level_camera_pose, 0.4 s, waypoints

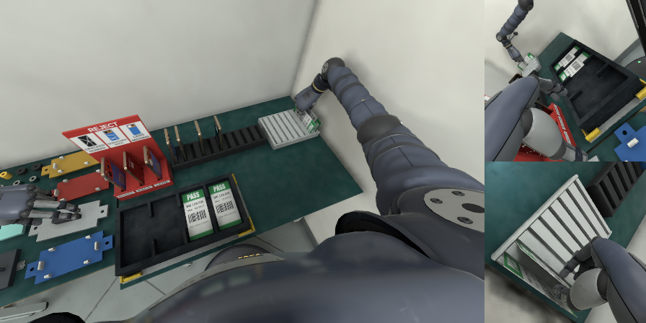R 292 583 626, 31 87 39, -84 44 -32, 4, tips 15 33 124, 16 61 125, 6 43 75, -10 40 66, -21 39 60. L -475 462 116, 17 98 6, -97 17 -17, 90, tips 15 6 124, 24 -100 125, 6 -99 125, -10 -40 66, -22 -39 60. Base. Camera 674, 0 85 52, 100 0 0
R573646407531587539416544468004t500500500i500500500m500500500r500500500l500500500 L381616279517598506403517483090t500500500i500500500m500500500r500500500l500500500 B500500500

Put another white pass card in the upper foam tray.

R573649407531587539416544469000t500506500i500495500r500500501l501500500
